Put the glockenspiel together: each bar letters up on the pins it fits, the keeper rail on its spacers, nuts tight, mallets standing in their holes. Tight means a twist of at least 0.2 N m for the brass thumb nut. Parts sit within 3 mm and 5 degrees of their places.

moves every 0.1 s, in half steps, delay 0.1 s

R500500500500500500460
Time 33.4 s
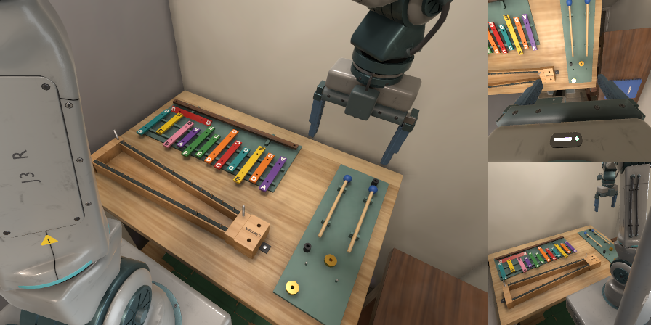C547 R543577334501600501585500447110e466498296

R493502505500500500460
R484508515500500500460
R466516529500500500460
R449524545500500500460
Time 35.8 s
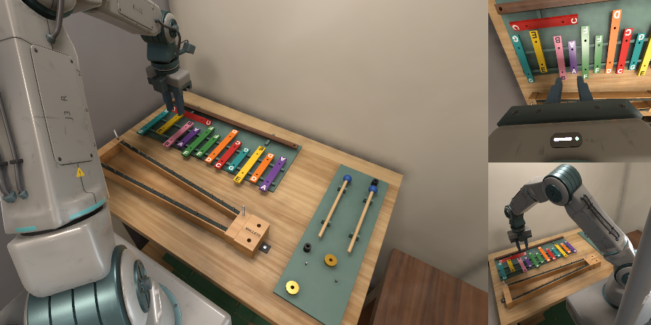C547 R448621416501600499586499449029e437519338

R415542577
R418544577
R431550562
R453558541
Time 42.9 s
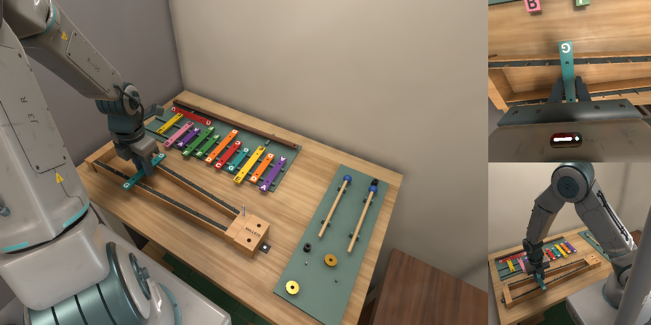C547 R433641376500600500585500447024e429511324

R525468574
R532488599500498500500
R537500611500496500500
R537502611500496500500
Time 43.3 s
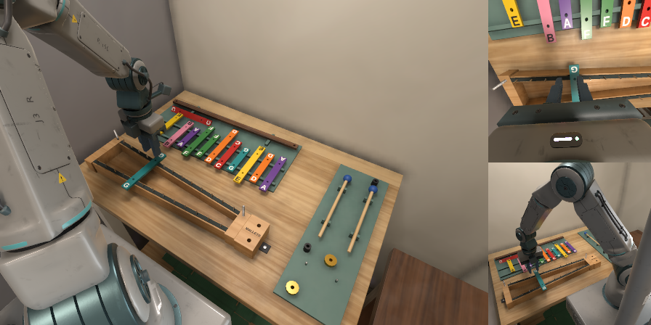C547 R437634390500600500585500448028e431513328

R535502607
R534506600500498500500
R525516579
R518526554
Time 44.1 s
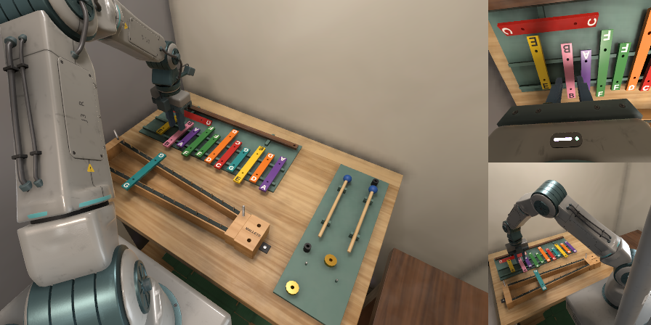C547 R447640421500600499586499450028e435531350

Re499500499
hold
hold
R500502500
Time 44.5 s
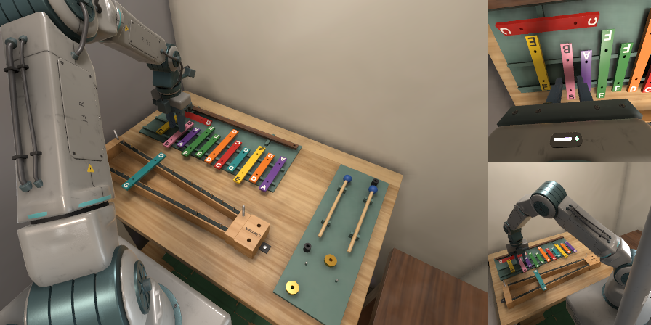C547 R447641421500600500586500450028e435532350

R499510501
R499520501
R499532501
R500538500
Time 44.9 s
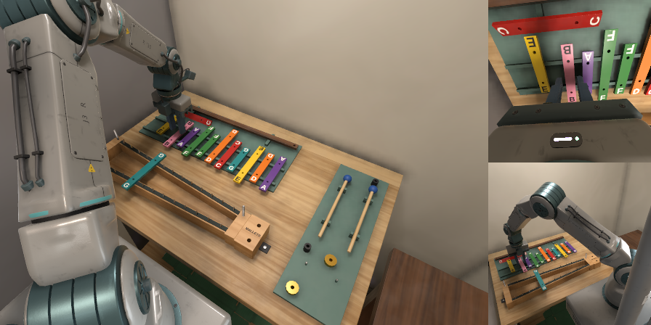C547 R447644421500600500586500450028e435533351

R501528499
R501512499
hold
R500500500
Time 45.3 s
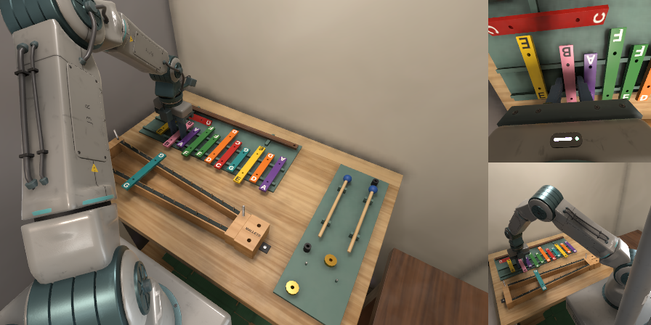C547 R447649421500600500586500450028e435535353

R500500500500500500485
hold
hold
hold
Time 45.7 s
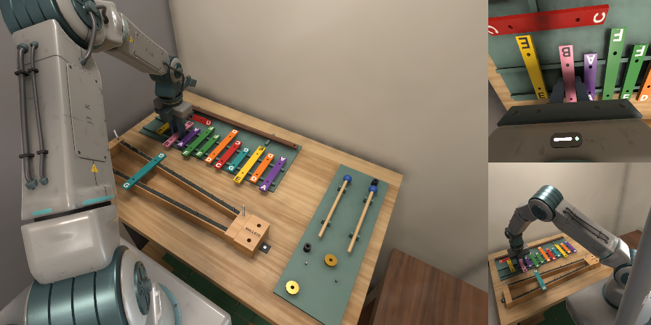C547 R447649421500600500586500450020e435536353

R500498500
R500488500
R500474500
R500452497
R501436490
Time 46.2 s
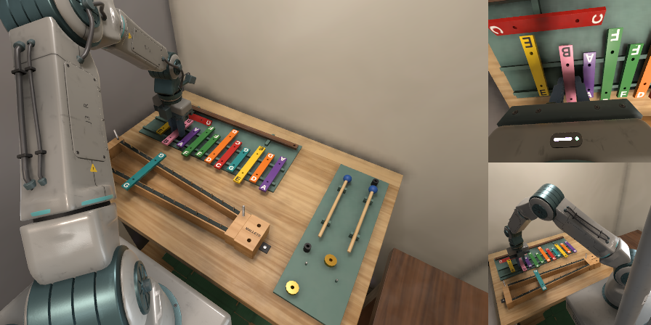C547 R447645421500600500586500450020e435534352

R500442455
R500458419
R497478395
R500492387499502499500
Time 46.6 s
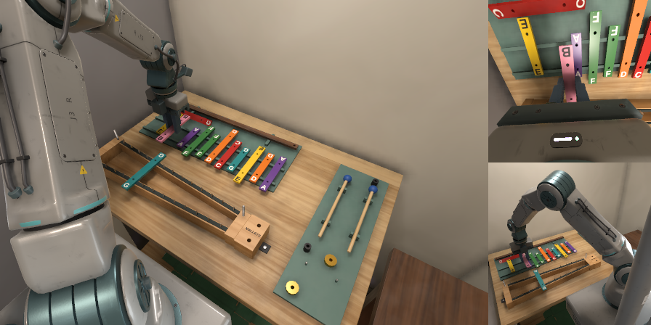C547 R447634409500600501586501450020e435523342

R499498384499504499500
R498498385
R500498390500502500500
R499500397
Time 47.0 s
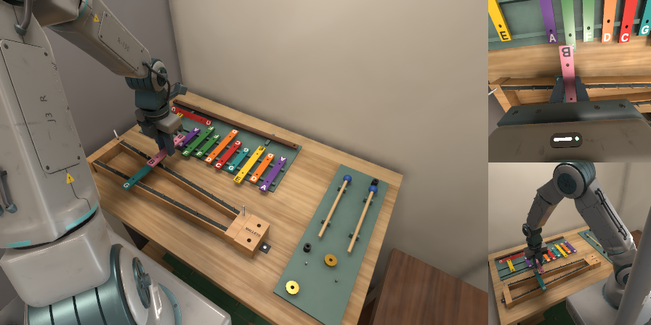C547 R447634385500600501585500448020e436511328

R500504414497502500500
R499508432
R499514459
R500516482e492502506
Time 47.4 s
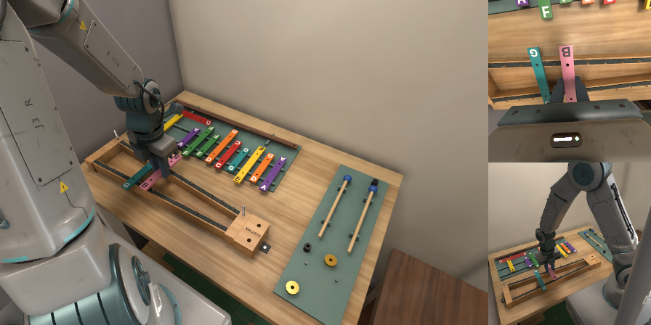C547 R447635368500600500585500447020e439505317

R501514496
R500510500
hold
R500502500
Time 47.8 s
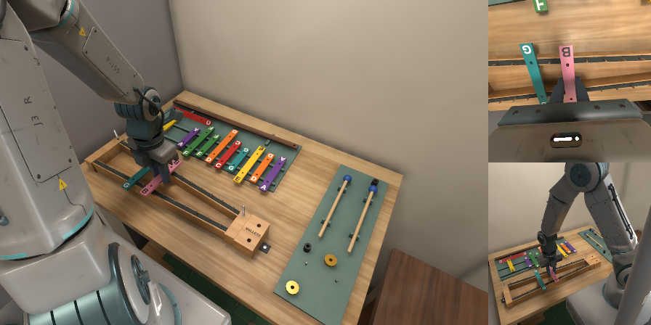C547 R447638366500600500585500447020e438506319

hold
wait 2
R500502500
R501506501501502501500
R501508501
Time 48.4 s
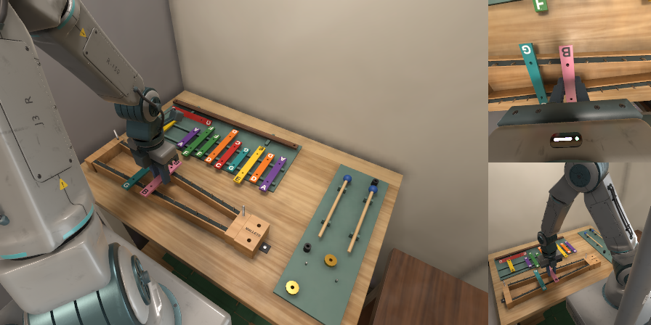C547 R447638366500600500585500447020e437506319

R500510500
R500510500
R500510500
R501510499
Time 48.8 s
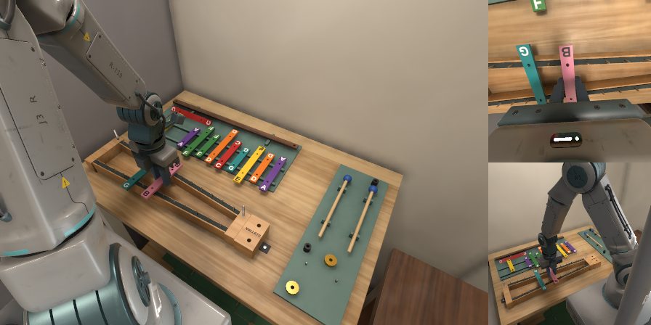C547 R447641367500600500584500446020e438507321

R501510499
R500508500
hold
hold
R500500500
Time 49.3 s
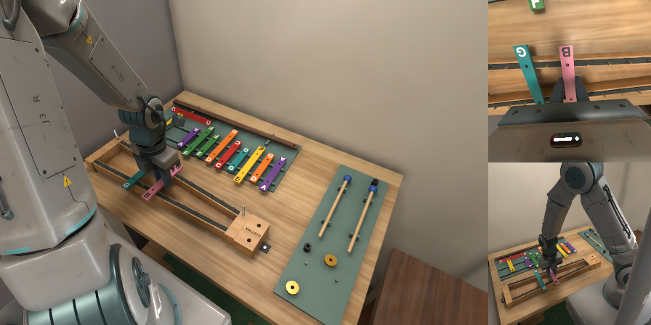C547 R447642366500600500584500446020e438508323

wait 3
R500500500500500500510
R500500500500500500504
hold
hold
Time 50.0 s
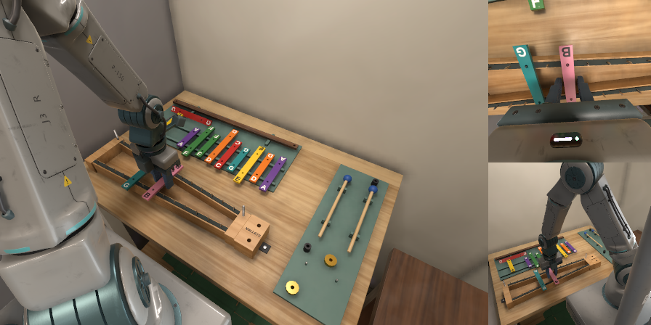C547 R447642367500600500584500446024e438508323

R500498500
R500488500
R499474507
R496462529
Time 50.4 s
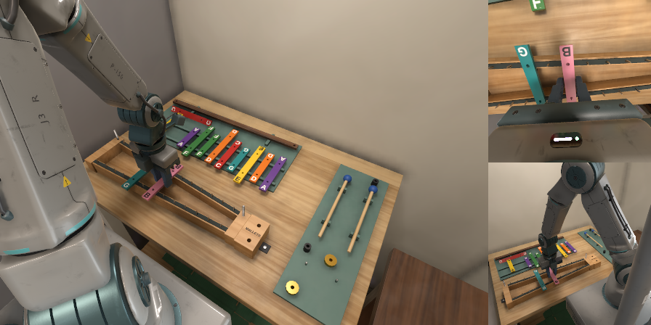C547 R447640367500600500584501446024e438507322

R492460557500500500505
R486474590
R483492611500498500500
R481502623
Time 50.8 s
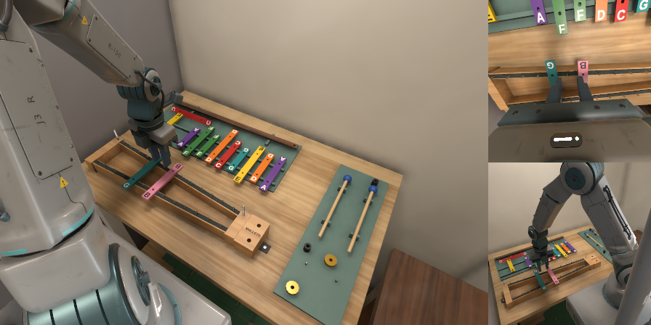C547 R445634381500600500585501447029e436508322

R481502623500496500500
R481500623
R481500623500496500500
R482502621
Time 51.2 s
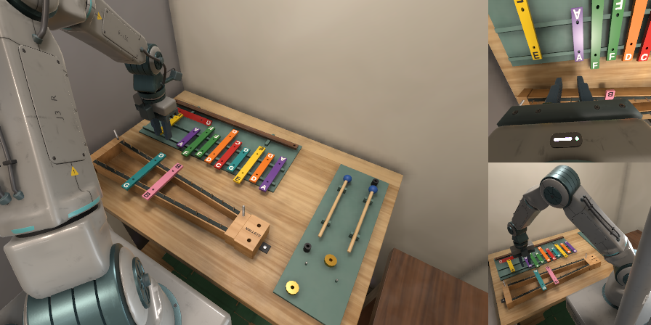C547 R440634407500600500586500449029e432519337

R485504613
R485516591
R489526566
R496530534e493538526
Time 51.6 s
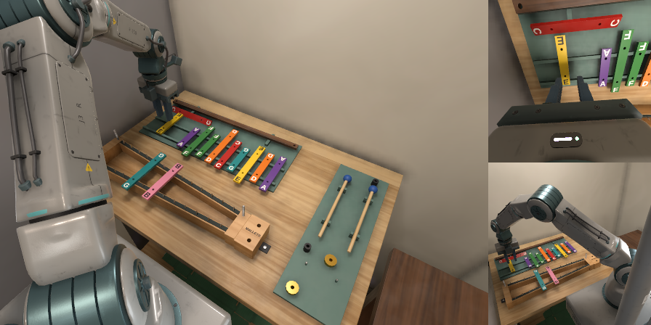C547 R436636429500600499586499450029e431534351

R501526511
R500516500503498500500
hold
hold
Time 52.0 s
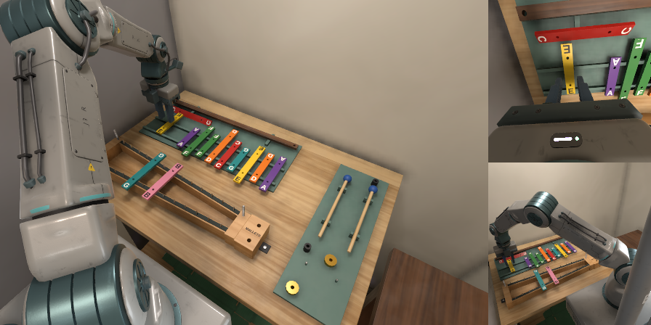C547 R436641432500600500587500450029e431540355

R500502500
R499512499
R497524497
R499534499
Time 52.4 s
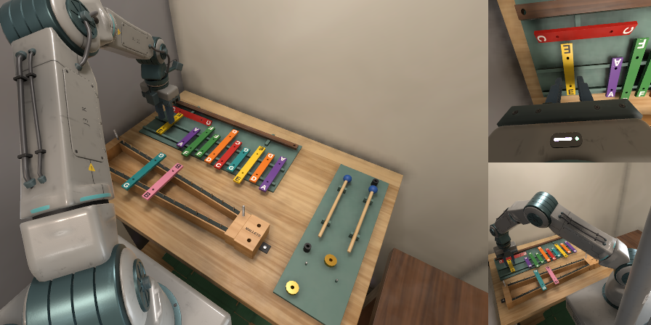C547 R436642432500600500587500450029e430540355

R500538500
R500526500
R500512500500500500484
hold
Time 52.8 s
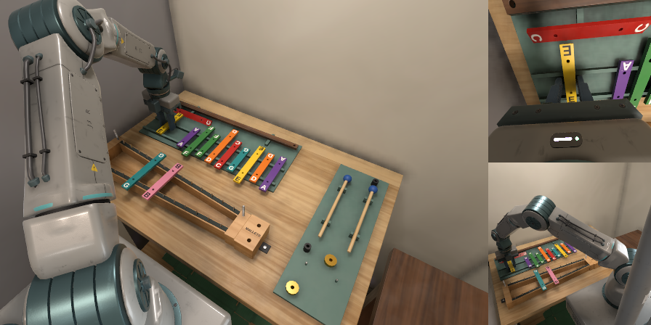C547 R436649432500600500587500450024e430543357

hold
hold
R501498499
R501488499
R500472500
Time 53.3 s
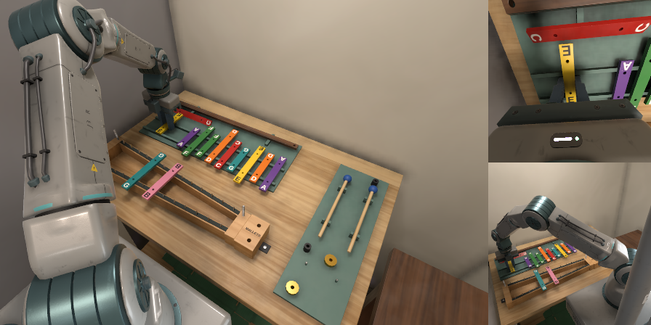C547 R436649432500600500587500450020e430543357

R501446496
R505430486
R519440449
R532464413
